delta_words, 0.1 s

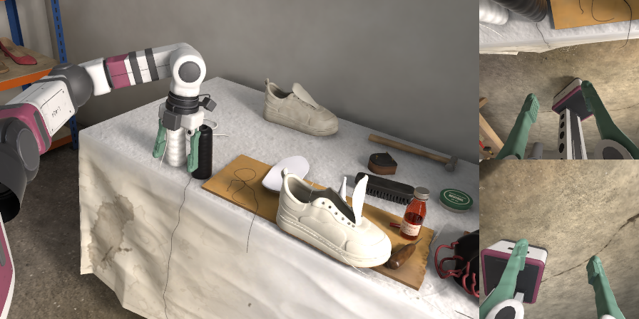R 115 726 189, 0 100 0, 13 0 -99, 100. L -113 521 862, -13 99 -4, 89 10 -45, 74. Camera 1262, 3 52 86, 100 -6 0

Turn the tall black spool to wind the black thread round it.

R right 0 L right 4 up 27 away 40 tipaway 2 ccw 3 tipright 3
